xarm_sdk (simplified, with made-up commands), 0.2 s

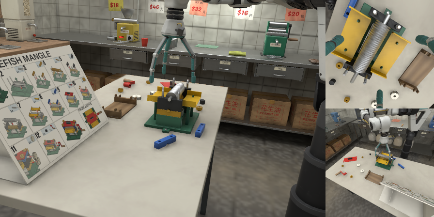R 341 -435 169, 1 0 -100, 86 -50 1, 162, tips 0 -87 200, 76 43 199, -76 44 200. Base. Camera 628 553 413, -25 -91 -34, -97 24 6
arm.set_servo_cartesian([341.4, -435.3, 169.5, 179.2, -0.4, 59.9])
arm.set_gripper_position(788)
arm.move_thumb(0.0, -87.5, 199.9)
arm.move_index(75.8, 43.4, 199.4)
arm.move_middle(-76.0, 43.7, 199.8)
base.move(0.0, 0.0, 0.0)

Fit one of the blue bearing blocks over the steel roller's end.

arm.set_servo_cartesian([344.1, -425.4, 187.1, 179.3, -0.4, 58.9])
arm.set_gripper_position(685)
arm.move_thumb(0.0, -76.5, 199.9)
arm.move_index(64.9, 37.4, 199.4)
arm.move_middle(-66.0, 38.7, 199.8)
base.move(0.1, 0.0, 0.0)
